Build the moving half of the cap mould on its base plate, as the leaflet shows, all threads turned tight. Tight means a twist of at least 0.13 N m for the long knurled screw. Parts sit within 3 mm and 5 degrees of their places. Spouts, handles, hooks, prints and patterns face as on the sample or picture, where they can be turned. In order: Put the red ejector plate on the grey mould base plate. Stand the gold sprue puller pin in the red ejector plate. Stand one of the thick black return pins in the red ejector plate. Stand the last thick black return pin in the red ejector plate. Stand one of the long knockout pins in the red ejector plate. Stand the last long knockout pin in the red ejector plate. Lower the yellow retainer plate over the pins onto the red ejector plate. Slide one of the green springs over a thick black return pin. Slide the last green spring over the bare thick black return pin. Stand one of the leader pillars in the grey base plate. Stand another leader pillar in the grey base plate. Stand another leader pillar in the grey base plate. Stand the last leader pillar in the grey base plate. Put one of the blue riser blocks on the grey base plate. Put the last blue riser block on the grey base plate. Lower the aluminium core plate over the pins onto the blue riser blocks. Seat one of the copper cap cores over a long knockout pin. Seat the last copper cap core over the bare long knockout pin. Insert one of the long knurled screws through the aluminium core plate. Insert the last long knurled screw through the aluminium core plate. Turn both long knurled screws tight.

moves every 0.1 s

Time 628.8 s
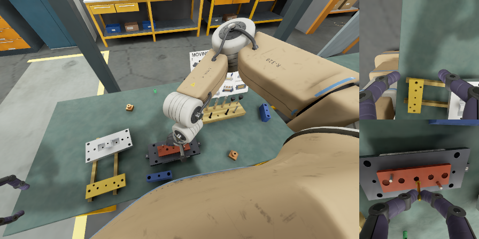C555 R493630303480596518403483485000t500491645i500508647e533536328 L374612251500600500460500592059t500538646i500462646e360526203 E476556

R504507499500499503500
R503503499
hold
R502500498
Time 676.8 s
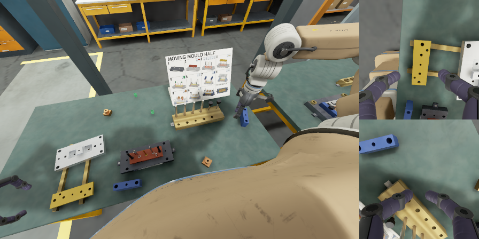C555 R566613335500600500456500410018t500482646i500517647e609526313 L373613251500600500460500592059t500538646i500462646e358527203 E476556

B498486500
hold
hold
hold
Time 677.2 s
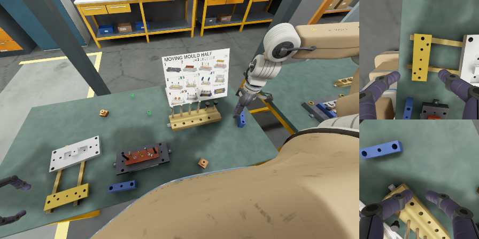C555 R566613335500600500456500410018t500482646i500517647e610526314 L373613251500600500460500592059t500538646i500462646e360527203 E476556

hold
hold
hold
hold
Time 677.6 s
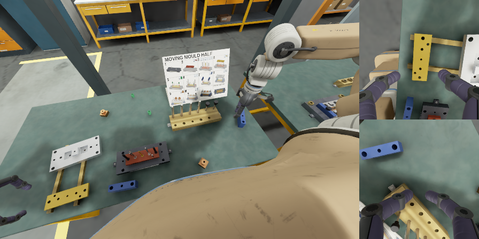C555 R566613335500600500456500410018t500482646i500517647e610526313 L374613251500600500460500592059t500538646i500462646e359527203 E476556

hold
L501507500500501500500
L503517501500502500500
L505528502500503500500
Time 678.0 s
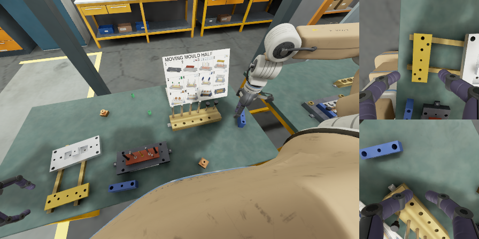C555 R566613335500600500456500410018t500482646i500517647e611526313 L374617252500600500461500592059t500538646i500462646e360528205 E476556

L507536503500504500500
L507538504501505500500
L506536504501504500500
L505530503501503500500
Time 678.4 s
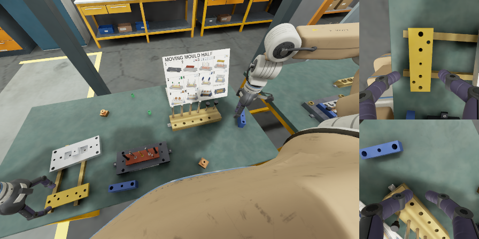C555 R566613335500600500456500410018t500482646i500517647e611526313 L377634254500600499467501594059t500538646i500462646e360535212 E476556

L505524502501503500500
L503518501501503501500
L502512500
L501505500
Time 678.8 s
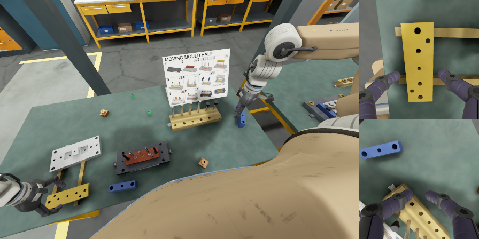C555 R566613335500600500456500410018t500482646i500517647e611526313 L378642255500600500471500596059t500538646i500462646e360539216 E476556

L501501499
hold
hold
L500504499e501499506
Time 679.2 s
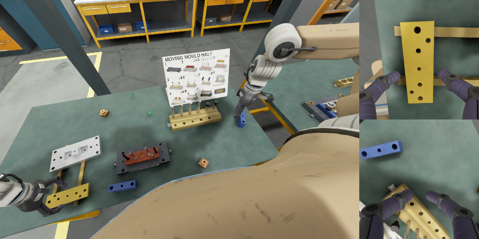C555 R566613335500600500456500410018t500482646i500517647e611526313 L379643255500600500471500596059t500538646i500462646e360539216 E476556

L500510499500501499500e501502506
L500510500
L500508499500500500500
L501507499
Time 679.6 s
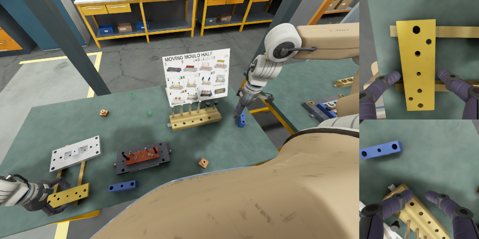C555 R566613335500600500456500410018t500482646i500517647e611526313 L379648255500600500471500596059t500538646i500462646e361541218 E476556

L501507499
L500504499
hold
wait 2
Lt500495500i500505500
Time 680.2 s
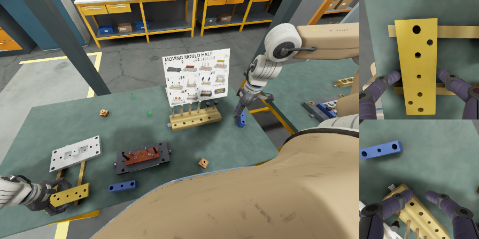C555 R566613335500600500456500410018t500482646i500517647e611526313 L379650255500600500471500596059t500538646i500462646e361542219 E476556

hold
Lt500495500i500505500
Lt500495500i500505500
Lt500494499i500509499
Lt500481494i500529491
Lt500468488i500545480
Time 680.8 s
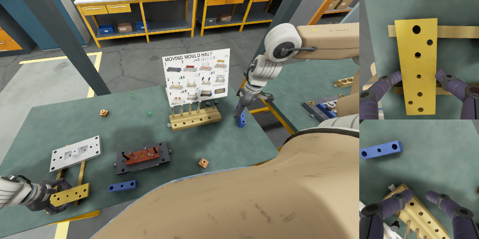C555 R566613335500600500456500410018t500482646i500517647e611526313 L379650255500600500471500596047t500532645i500468646e361542219 E476556

Lt500465486i500549475
Lt500464485i500550474
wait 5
L501493499
L501488499
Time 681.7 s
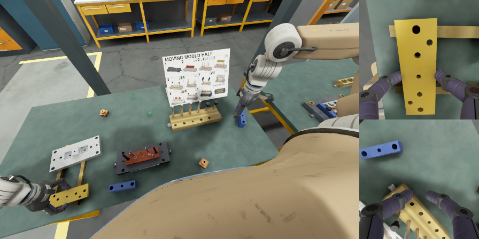C555 R566613335500600500456500410018t500482646i500517647e611526313 L379649255500600500471500596046t500531645i500468646e361542219 E476556

L500483500
L500481500
L501483500
hold
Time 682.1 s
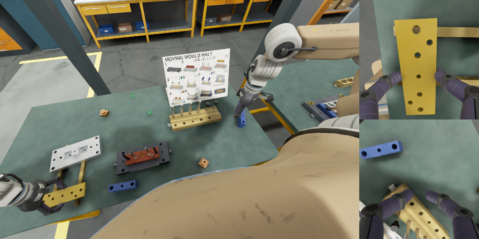C555 R566613335500600500456500410018t500482646i500517647e611526313 L379643255500600500471500596046t500531645i500468646e361539217 E476556

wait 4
L501497499
hold
L501497500
hold
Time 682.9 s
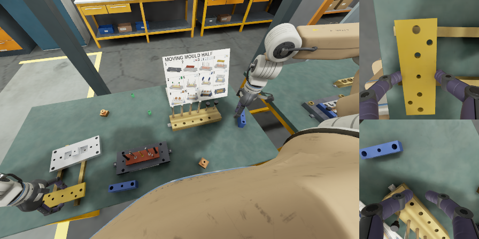C555 R566613335500600500456500410018t500482646i500517647e611526313 L379643255500600500471500596046t500531645i500468646e361539217 E476556

hold
hold
L507489502
L515481505
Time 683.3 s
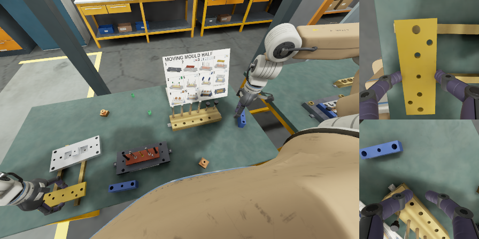C555 R566613335500600500456500410018t500482646i500517647e611526313 L381641256500600500471500596046t500531645i500468646e361538217 E476556

L526476512500501500500
L536475516
L542473519500501500500
L542474518500502500500
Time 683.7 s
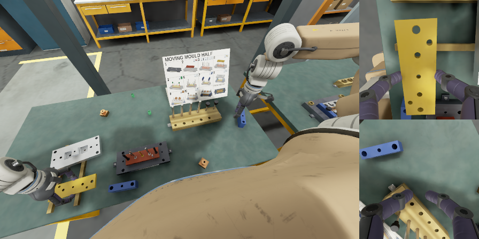C555 R566613335500600500456500410018t500482646i500517647e611526313 L396631263500600500473500596046t500531645i500468646e363535227 E476556

L539476518
L533479515
L523485510
L514490505
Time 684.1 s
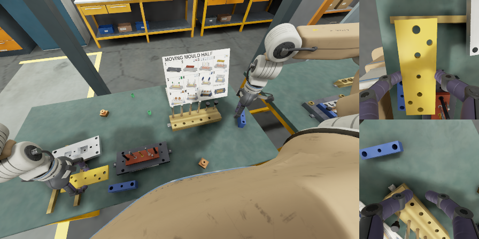C555 R566613335500600500456500410018t500482646i500517647e610526313 L409624269500600500474500597046t500531645i500468646e369531241 E476556

L506494501
hold
hold
L499497499500501500500
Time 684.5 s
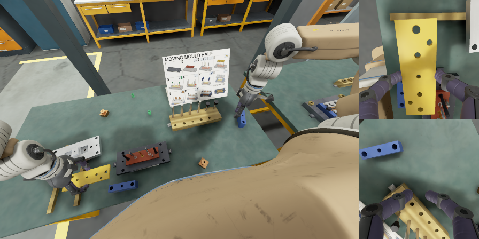C555 R566613335500600500456500410018t500482646i500517647e611526313 L410624269500600500474500597046t500531645i500468646e370531242 E476556

hold
L500497499
L501496499
L506492503
L513486507
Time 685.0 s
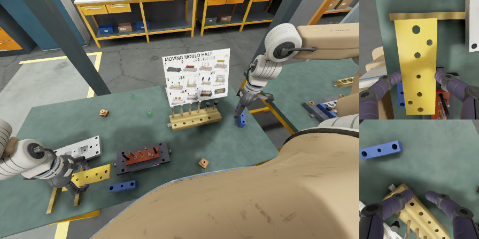C555 R566613335500600500456500410018t500482646i500517647e611526313 L410623270500600500475500597046t500531645i500468646e371530243 E476556

L524484514e518485524
L533486520e528482533
L538488523500501500500e534487535
L540490524e536494533
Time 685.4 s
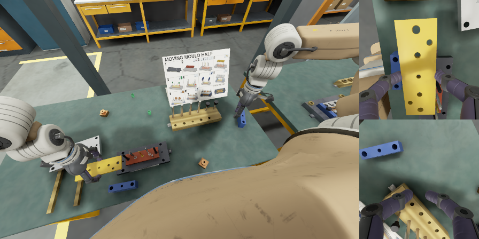C555 R566613335500600500456500410018t500482646i500517647e611526313 L423618278500600500475500597046t500531645i500468646e382524256 E476556

L541493526500501499500e538498531
L540496525e537500527
L537497523e535502522
L534499521e536502519
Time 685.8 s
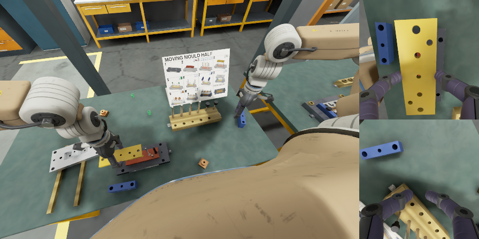C555 R566613335500600500456500410018t500482646i500517647e610526313 L441617289500600499476501597046t500531645i500468646e398524268 E476556

L528501517501501500500
L522503514
L513505508
L506505503
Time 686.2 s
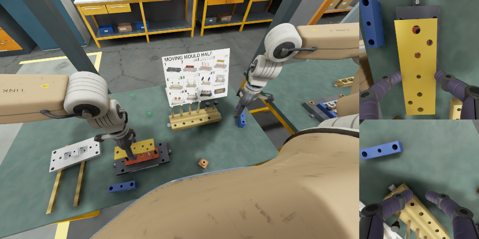C555 R566613335500600500456500410018t500482646i500517647e610526313 L451620296500600499477501597046t500531645i500468646e409527273 E476556

L501502500
hold
hold
hold
hold
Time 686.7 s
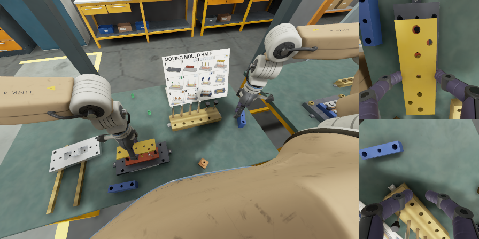C555 R566613335500600500456500410018t500482646i500517647e610526313 L452622296500600500477500597046t500531645i500468646e410528273 E476556

hold
L498496498
hold
hold
hold
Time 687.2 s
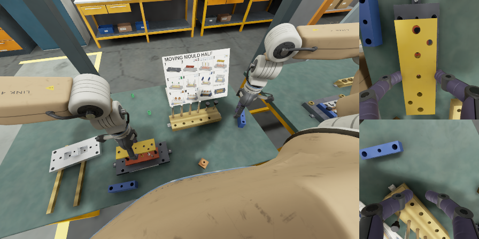C555 R566613335500600500456500410018t500482646i500517647e610526313 L451621296500600500477500597046t500531645i500468646e409527273 E476556

L500499498
L500502498
L499503498499500499500
L499502498
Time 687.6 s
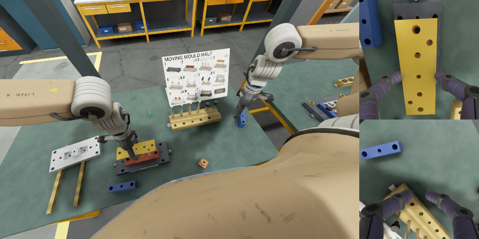C555 R566613335500600500456500410018t500482646i500517647e610526313 L451623296501600499477501597046t500531645i500468646e409529273 E476556

L499502498
L500502499
L500502499
L500502498
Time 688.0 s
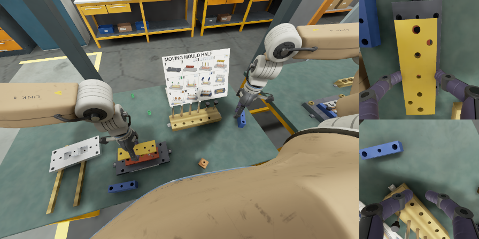C555 R566613335500600500456500410018t500482646i500517647e610526313 L451626296501600499477501597046t500531645i500468646e410530273 E476556

L499501498
L499501498
hold
hold
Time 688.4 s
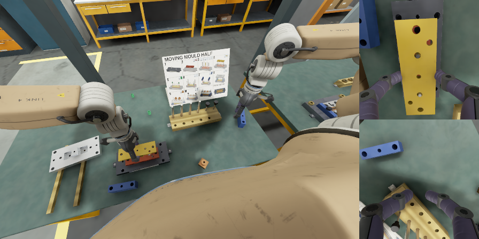C555 R566613335500600500456500410018t500482646i500517647e610526313 L451627296501600499477501597046t500531645i500468646e410532273 E476556

hold
L500500499
L499504499
L499504498
L500502498
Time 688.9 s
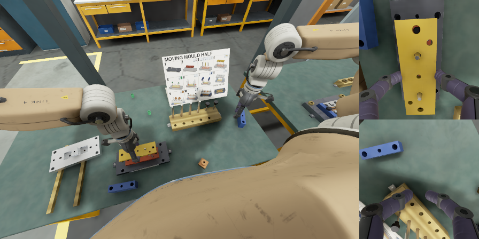C555 R566613335500600500456500410018t500482646i500517647e610526313 L451630296501600499477501597046t500531645i500468646e410533273 E476556

L500501499
L500501499
hold
hold
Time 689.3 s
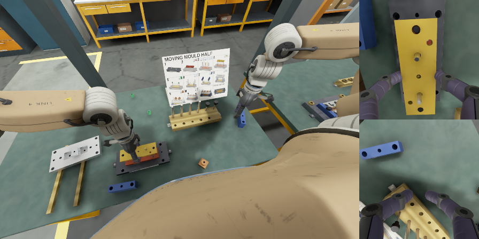C555 R566613335500600500456500410018t500482646i500517647e610526313 L451631296501600499477501597046t500531645i500468646e410534273 E476556

hold
L499506498
L499516498
L499517498
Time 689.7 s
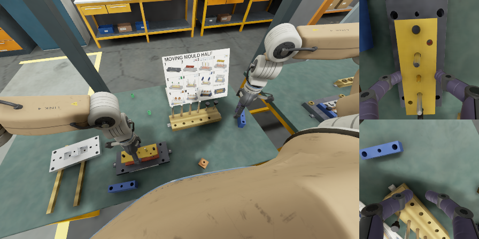C555 R566613335500600500456500410018t500482646i500517647e610526313 L451636296501600499477502597046t500531645i500468646e411537273 E476556

L500514499
L500514499
L500513498
L499509498
